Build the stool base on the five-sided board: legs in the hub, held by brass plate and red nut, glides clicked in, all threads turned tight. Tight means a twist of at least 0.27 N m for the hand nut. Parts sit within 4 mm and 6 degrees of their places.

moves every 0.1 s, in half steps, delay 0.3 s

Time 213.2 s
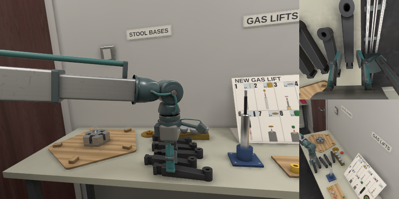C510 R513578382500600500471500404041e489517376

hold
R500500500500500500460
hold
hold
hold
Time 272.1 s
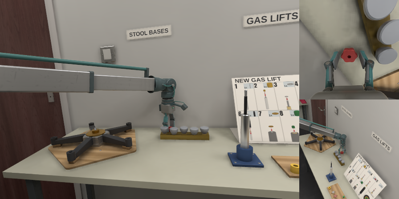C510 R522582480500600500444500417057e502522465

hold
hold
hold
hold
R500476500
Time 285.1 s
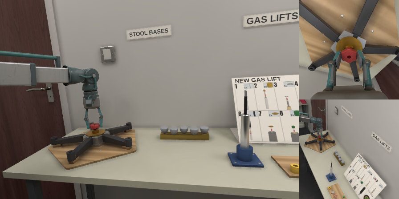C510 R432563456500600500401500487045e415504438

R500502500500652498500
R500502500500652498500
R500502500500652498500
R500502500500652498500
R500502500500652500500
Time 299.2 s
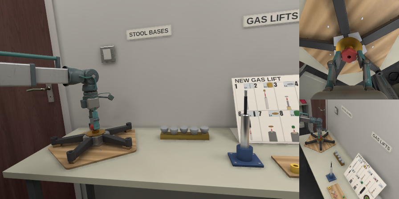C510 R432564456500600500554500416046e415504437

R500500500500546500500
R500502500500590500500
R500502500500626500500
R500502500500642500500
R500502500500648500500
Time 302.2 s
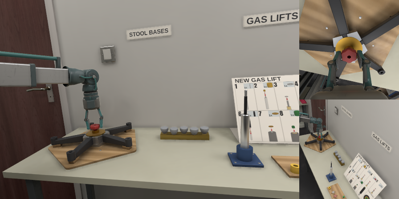C510 R432564456500600500600500508045e415505438

R500502500500526498500
hold
hold
hold
R500502500500498498510
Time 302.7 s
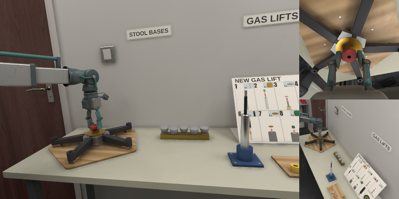C510 R432564456500600500588500453045e415505438

hold
hold
hold
R500498500500492500500
R500498500500456500500
R500500500500414500500
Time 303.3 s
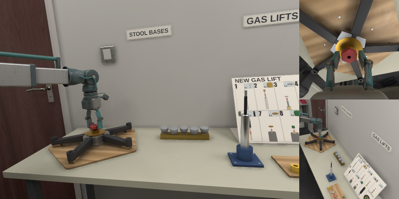C510 R432565456500600500588500453055e415505438

R500500500500380500500
R500500500500364500500
R500500500500360500500
R500500500500358500500
R500500500498356500500
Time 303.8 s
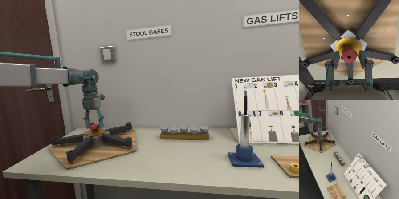C510 R432564456501600500599499487055e415505437

R500500500498356500500
R500500500498356500500
R500500500500356500500
R500500500500356500500
R500500500500356500500
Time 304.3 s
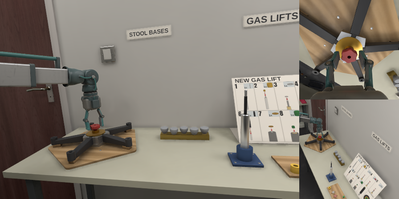C510 R432564456501600500567500574055e415505437

R500500500498356500500
R500500500498356500500
R500500500498356500500
R500500500500356500500
R500500500500356500500
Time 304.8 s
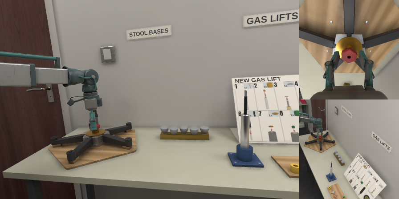C510 R432564456501600500476500597055e415505437

R500500500500356500500
R500500500500356500500
R500500502498356500500
R500500500498356500500
R500500500498356500500
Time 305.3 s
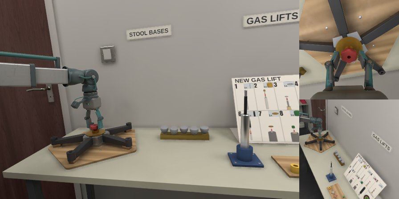C510 R432564456501600500406500534055e415505437

R500500500500356500500
R500500500500362500500
R500500500500398500500
hold
hold
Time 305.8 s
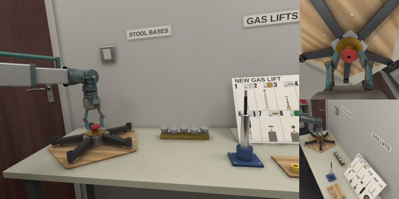C510 R432564456500600500419500441055e415505438

R500500500500492500460
R500500500500498500460
R500500500500500500460
R500500500500500500460
R500500500500500500460
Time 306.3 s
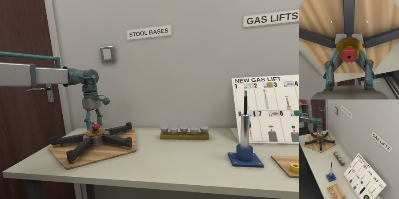C510 R432564456501600500453500412055e415505438

hold
R500500500500508500500
R500500500500542500500
R500500500500584500500
R500500500500616500500
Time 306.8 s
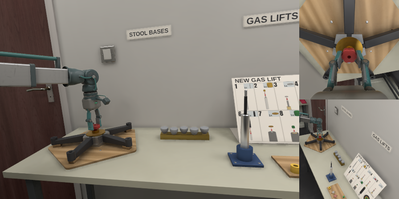C510 R432564456500600500453500412039e415505438

R500500500500632500500
R500500500502638500500
R500500500502640500500
R500500500502640500500
R500500500502640500500
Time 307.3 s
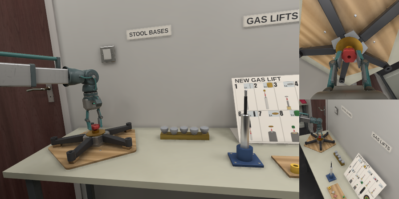C510 R432564456500600500415500447039e415505438

R500500500502640500500
R500500500502640498500
R500500500502640498500
R500500500500640498500
R500500500500640498500
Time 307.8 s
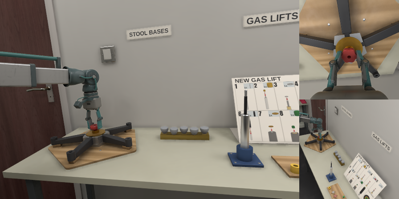C510 R432564456500600500408500538039e415505438

R500500500500640498500
R500500500500640498500
R500500500500632498500
R500500500500598498500
hold
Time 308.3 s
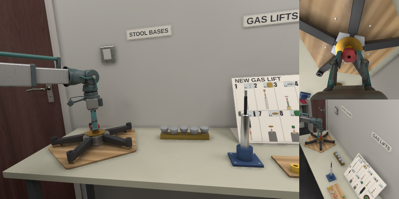C510 R432565456500600500477500597039e415505438

hold
hold
hold
hold
R500500500500526498500
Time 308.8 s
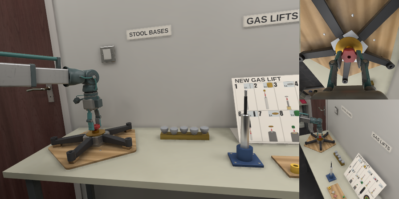C510 R432565456500600500537500593039e415505437

R500500500500550498500
R500500500500572498500
R500500500500576498500
R500500500500556498500
R500500500500532498500
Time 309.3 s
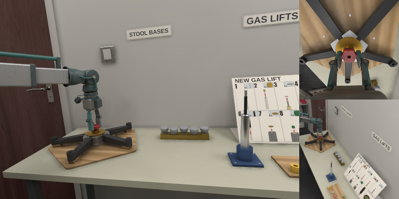C510 R432565456500600500547500588039e415505437

hold
hold
hold
hold
R500500500500526498500
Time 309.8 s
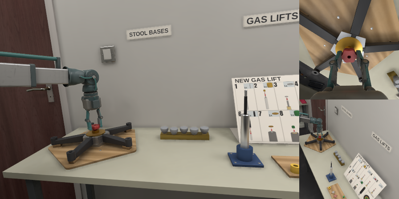C510 R432565456500600500574500567039e415505437

R500500500500552498500
R500500500500572498500
R500500502500576500500
R500500502500556500500
hold
hold
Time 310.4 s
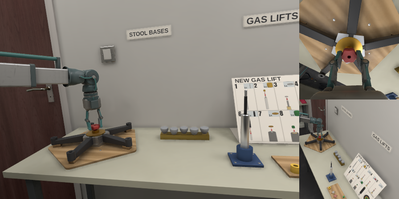C510 R432565456500600500587500550039e415505437

hold
hold
hold
R500500502500526500500
R500502502500552500500
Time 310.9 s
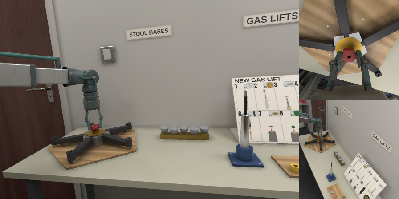C510 R432565456500600500596500527039e415505437

R500502502500572500500
R500502502500576500500
R500502502500560500500
hold
hold
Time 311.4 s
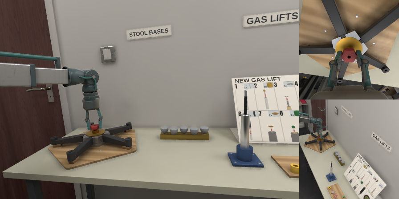C510 R432565456500600500600500503039e415505437

hold
hold
hold
R500502500500508500518
hold
hold
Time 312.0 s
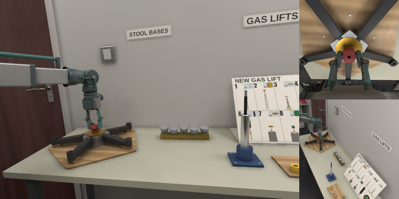C510 R432565456500600500599500485039e415505437

hold
hold
hold
hold
hold
R502474500
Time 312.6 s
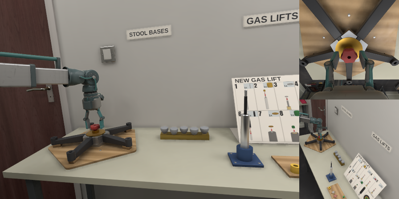C510 R432565456500600500598500482057e415505437

R508452500498496500496
R533444502492484502500
R560456503486470501500
R582476505482458501500
R593492505480454500500
R594502504480452500500
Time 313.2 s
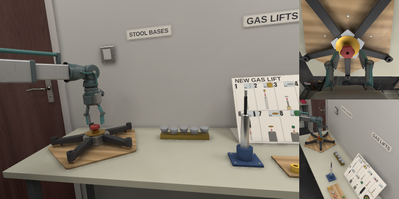C510 R434558456500600498599500486054e416501438

R596508504479452498500
R597512506479452496500
R597514506478452494500
R597514506480452494500
R599514506480452492500
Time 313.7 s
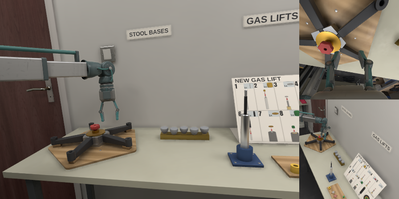C510 R452557457503599485598500517053e432499447

R599512506480452492500
R599512506482452489500
R599512506483452487500
R597512506483452487500
R597514508483450485500
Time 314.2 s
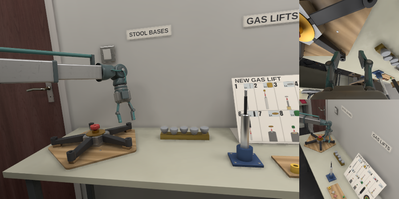C510 R472560458514596474587500549053e445503454

R597514508485450485500
R599514508487452484500
R599514506486452482500
R599514508488452482500
R595516508490452481500
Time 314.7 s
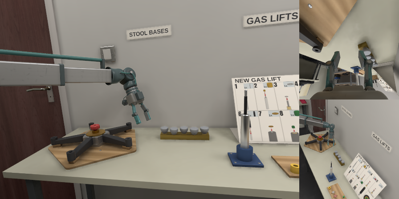C510 R491563459532590472566500575053e454508458

R583516509493458483500
R566518506493466487500
R544514504496478491500
hold
hold
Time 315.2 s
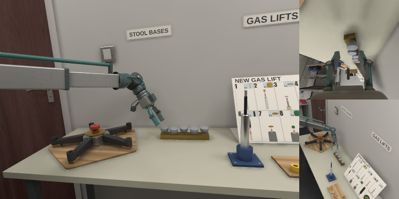C510 R510566461550584478540500592053e462514457

hold
hold
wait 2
R498512500
R498526502
R498538502
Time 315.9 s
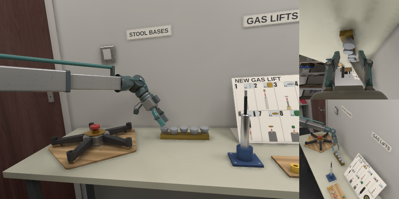C510 R514567461554582481533500594053e464517456

R498542502
R498536500
R500524500
R500512500
hold
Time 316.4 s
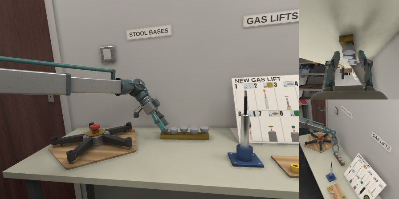C510 R513573461554582481533500594053e464521456

hold
R500500500500500500460
R500500500500500500460
R500500500500500500460
hold
R500500500500500500460
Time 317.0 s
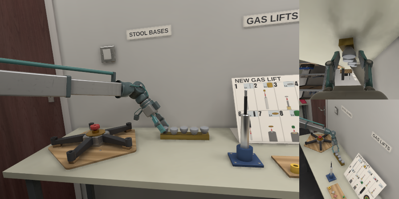C510 R513575461554582481533500594054e464524456

R500500500500500500490
R500500500500500500490
R500500500500500500490
hold
hold
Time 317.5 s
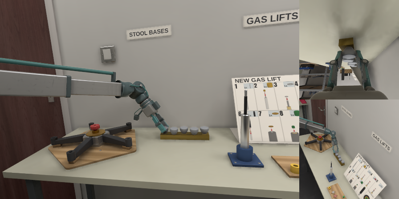C510 R513575461554582481533500594037e464524456

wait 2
R500474500
R495448497
R474424481500492500500
R445416460500482500500
R415430437500470500500
R396448422500462500500
R384470414500458500500
